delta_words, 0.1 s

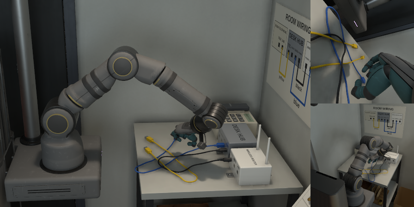R 113 714 1343, 12 89 44, -87 -12 48, 13, tips 15 22 90, 14 57 92, 6 36 62. Base. Camera 767, 1 39 92, 100 -2 0

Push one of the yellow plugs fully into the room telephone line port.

R left 39 down 1 away 7 tipnear 1 ccw 17 tipright 2 close 1t500500500i500500500m500500500 B500500500
